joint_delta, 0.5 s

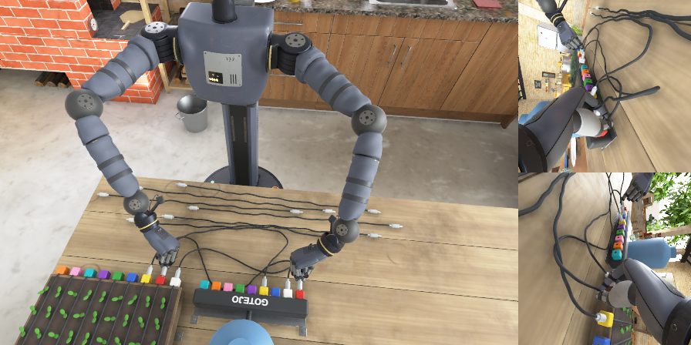R joints 87 24 -131 74 23 -3 32, 658 -98 46, 54 -10 -83, 18 98 0, 0, tips 17 38 126, 18 54 126, 7 44 64, -10 42 56, -22 41 52. L joints 80 48 -121 61 -10 33 41, 638 326 46, 52 1 -85, -3 100 -1, 0, tips 18 -38 125, 19 -54 126, 6 -44 63, -10 -42 57, -22 -41 51. Torso joints 748. Base. Camera 971 241 990, -61 -8 -79, -14 99 1

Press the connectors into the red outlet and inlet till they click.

R496463470417518550515500t499519494i501487495m500500500r500502499l500501499 L479453516407512541497500t498484494i500516494m500500500r500500500l500500499
